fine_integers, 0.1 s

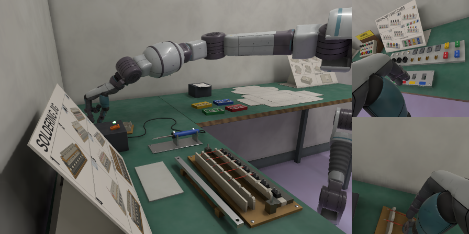R 617 -1010 858, 11 -14 -98, 45 -88 17, 0, tips 21 43 153, 24 72 154, 9 54 92. L 718 -23 1033, 0 0 -100, -100 0 0, 119, tips 22 14 152, 30 -130 154, 6 -130 154. Camera 1232 -228 1174, -80 -50 -32, -52 85 -3
61747,-100988,85752,28965,6959,1067,0,2139,4345,15314,2420,7162,15444,850,5429,9246,71821,-2256,103341,22217,-22209,-9,11900,2154,1353,15195,2992,-12968,15357,582,-13019,15446

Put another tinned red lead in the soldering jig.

61748,-100988,85352,28966,6961,1069,59,2135,4539,15330,2412,7086,15478,850,5422,9295,71811,-2253,103332,22219,-22215,-14,11900,2154,1353,15195,2992,-12968,15357,582,-13019,15446
